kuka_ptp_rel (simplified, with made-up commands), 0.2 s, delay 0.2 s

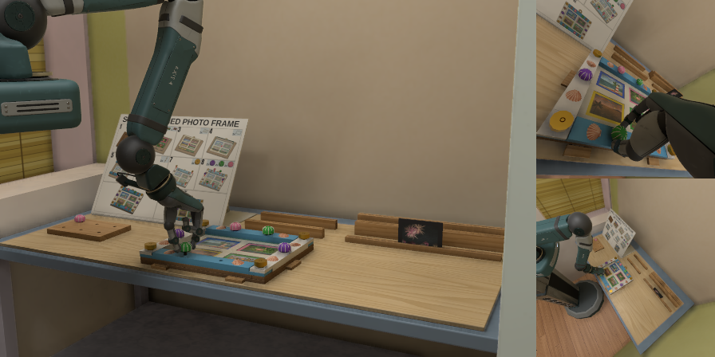R joints 2 70 135 -62 -2, 381 4 862, -1 -3 -100, 100 1 -1, 12, tips 15 27 124, 17 64 125, 7 45 63. Torso joints 845. Base. Camera -268 -1136 1259, 60 78 -19, 79 -61 -1

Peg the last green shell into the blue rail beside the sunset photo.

PTP_REL {A1 0.02, A2 1.07, A3 -1.07, A4 0.02, A5 -0.01}
GRIP(0.0)
